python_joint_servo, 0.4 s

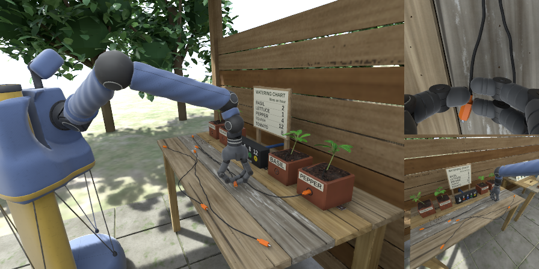R joints 42 122 -72 89 -66 24 122, 197 -1019 33, 0 1 -100, 57 -82 -1, 1, tips 0 -14 158, 15 8 159, -15 11 160. Torso joints 546. Base. Camera -627 -1304 524, 85 44 -29, 44 -89 -7
arm.servo_j([0.737, 2.128, -1.252, 1.554, -1.144, 0.413, 2.123])
arm.gripper.move(0.001)
arm.move_thumb(0.000, -0.014, 0.158)
arm.move_index(0.015, 0.008, 0.159)
arm.move_middle(-0.015, 0.011, 0.160)
torso.move(0.546)
base.move(0.000, 0.000, 0.000)

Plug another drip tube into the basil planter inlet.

arm.servo_j([0.662, 2.136, -1.198, 1.526, -1.139, 0.452, 1.873])
arm.gripper.move(0.000)
arm.move_thumb(0.000, -0.011, 0.157)
arm.move_index(0.015, 0.007, 0.158)
arm.move_middle(-0.015, 0.008, 0.159)
